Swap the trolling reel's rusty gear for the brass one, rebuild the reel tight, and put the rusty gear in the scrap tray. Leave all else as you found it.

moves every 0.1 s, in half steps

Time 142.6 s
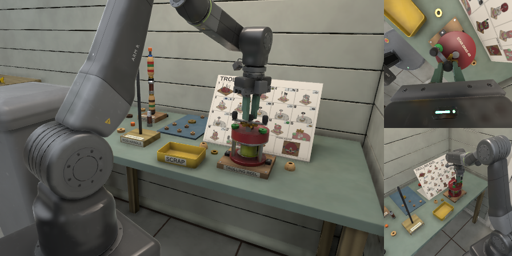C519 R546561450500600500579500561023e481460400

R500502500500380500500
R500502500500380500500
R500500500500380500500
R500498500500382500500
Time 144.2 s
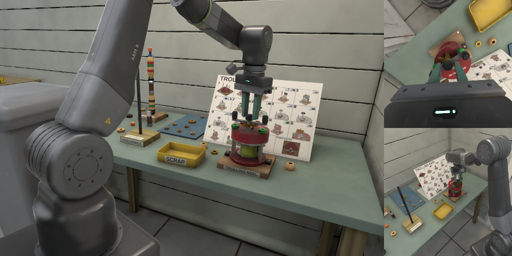C519 R546560450500600500441500581032e481459400

R499502498500508500500
R499502498500550500500
R499502498500594500500
R499502498500614500500
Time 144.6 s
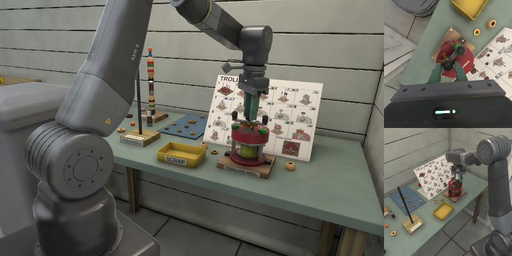C519 R546560450500600500484500599032e481459400

R499502498500618500500
R497502499500620500500
R497502499500620500500
R500502500500618500500
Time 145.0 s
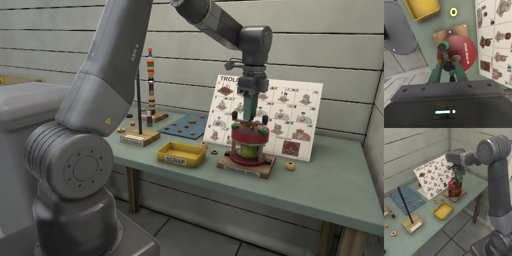C519 R546560450500600500567500574032e481459400

R500502500500618500500
R499502498500620500500
R499502498500620500500
R499502498500618500500
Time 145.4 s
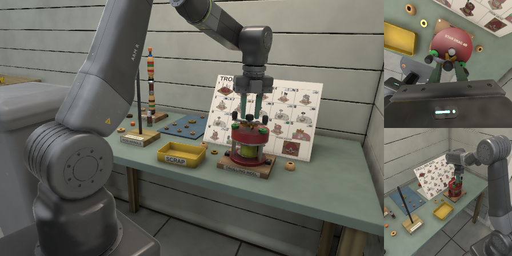C519 R546560450500600500600500494032e481459400

R500502500500618500500
R500502500500618500500
R499502498500618500500
R499502498500618500500
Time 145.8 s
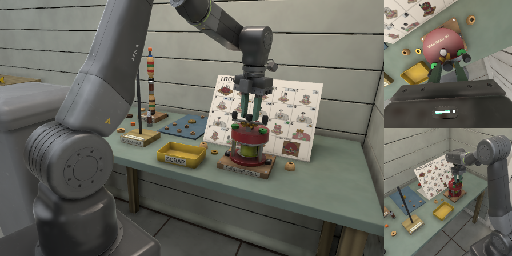C519 R546560450500600500558500419032e481459400

R499502498502620499500
R500502500502620499500
R499500498500618500500
R499502498500618500500
